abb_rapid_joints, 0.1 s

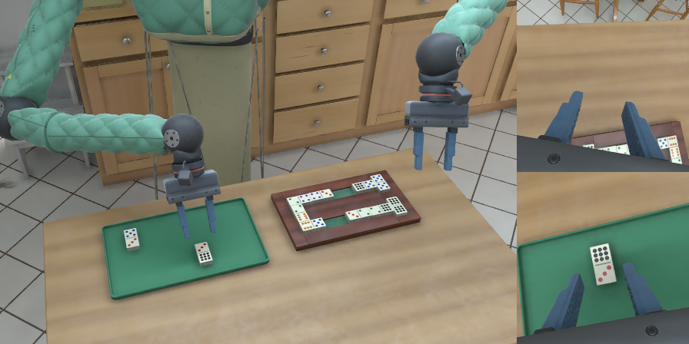R joints 45 21 -66 108 -154 85 50, 723 98 923, 48 19 -86, 36 -93 0, 47. L joints 91 89 -99 120 -116 56 43, 683 564 1105, 54 2 -84, 5 -100 0, 47. Torso joints 809. Camera 1547 276 1809, -76 -5 -65, -7 100 1
T_ROB_R: MoveAbsJ [44.6,20.9,-66.1,108.2,-153.6,84.6,49.6], vmax, fine, tool0;
T_ROB_R: g_MoveTo 46.7;
T_ROB_L: MoveAbsJ [90.6,88.6,-99.2,120.0,-116.5,56.1,42.6], vmax, fine, tool0;
T_ROB_L: g_MoveTo 46.7;
Set_torso [809.2];

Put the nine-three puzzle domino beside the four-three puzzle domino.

T_ROB_R: MoveAbsJ [44.4,20.7,-66.3,107.2,-153.8,83.8,49.4], vmax, fine, tool0;
